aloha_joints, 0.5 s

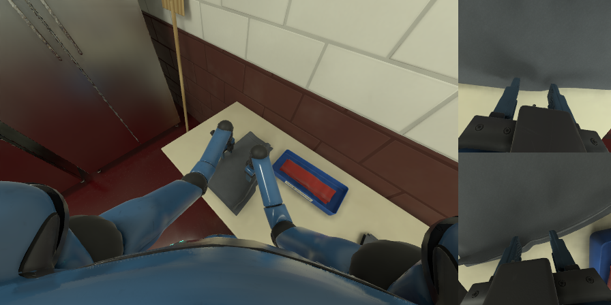R joints -17 10 98 0 -107 -31, 475 -93 884, 1 0 -100, 74 -67 0, 50. L joints -16 34 60 0 -94 -116, 612 62 880, 0 0 -100, -75 67 0, 50. Torso joints 733. Base. Camera 101 5 1647, 56 4 -83, 8 -100 0
[-0.280, 0.596, 1.049, 0.002, -1.643, -2.019, 0.54, -0.302, 0.173, 1.709, 0.000, -1.875, -0.534, 0.53, 0.733, 0.000, 0.000, 0.000]

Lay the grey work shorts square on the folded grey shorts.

[-0.281, 0.607, 0.929, 0.002, -1.535, -2.004, 0.54, -0.305, 0.167, 1.604, 0.000, -1.765, -0.550, 0.53, 0.733, 0.000, 0.000, 0.000]
